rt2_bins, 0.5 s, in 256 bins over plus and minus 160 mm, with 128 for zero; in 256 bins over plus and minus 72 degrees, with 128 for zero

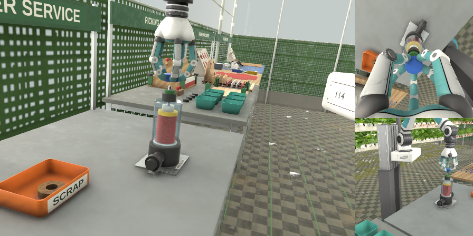R 469 -316 255, 0 0 -100, -66 75 0, 34, tips 0 -25 145, 24 -8 145, 14 20 145, -15 21 145, -23 -8 145. Base. Camera 545 454 353, -13 -96 -27, -99 11 9

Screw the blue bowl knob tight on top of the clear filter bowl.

0 128 128 124 128 128 128 224 128 128 128 128 128 128 128 128 128 128 128 128 128 128 128 128 128 128
